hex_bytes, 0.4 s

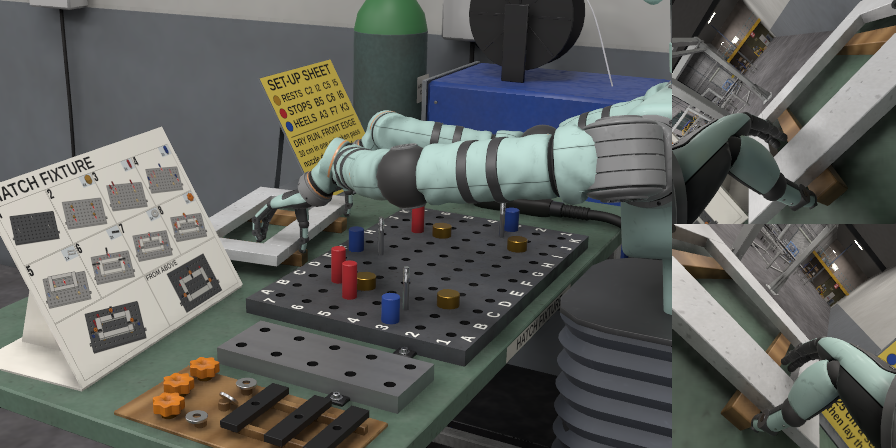R -14 602 1925, -14 99 6, -92 -16 36, 68, tips 13 -1 104, 18 80 105, 4 80 105. L -96 603 1716, -14 99 6, 92 16 -36, 68, tips 12 1 105, 18 -79 106, 3 -79 105. Base. Camera 623, 0 32 95, 100 0 0

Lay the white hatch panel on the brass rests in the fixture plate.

7F980480B8008008002AB800800800800800800800800800807808815800800800291800800800800800800800800800800800800
